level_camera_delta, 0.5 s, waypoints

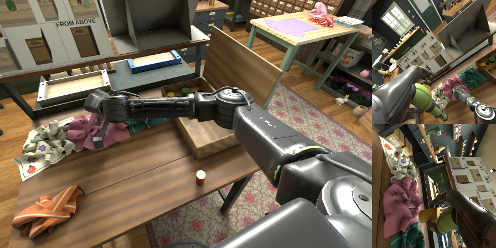R -287 438 451, -7 81 59, -93 -26 25, 32, tips 15 22 124, 24 67 125, 6 71 125, -10 43 56, -22 42 51. L -268 50 379, 0 100 0, 42 0 -91, 96, tips 15 12 123, 21 -106 124, 4 -106 125, -13 -107 122, -28 -104 102. Base. Head -25 48. Camera 607, 1 74 67, 100 -1 0

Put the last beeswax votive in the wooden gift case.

R659488620500545500485t501515497i499493499m500493498r500500500l500500500 L500500500500500500500 B500500500 E501500
